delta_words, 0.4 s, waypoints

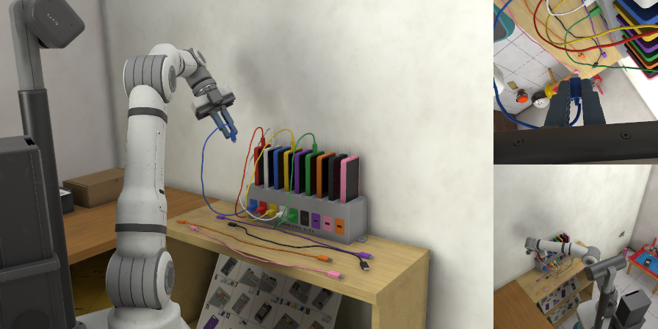R -53 245 1371, 47 81 -36, 85 -31 42, 12. Camera 532, -1 24 97, 100 4 0

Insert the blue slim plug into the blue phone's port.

R right 90 up 20 away 52 tipnear 9 ccw 14 tipleft 4 close 12
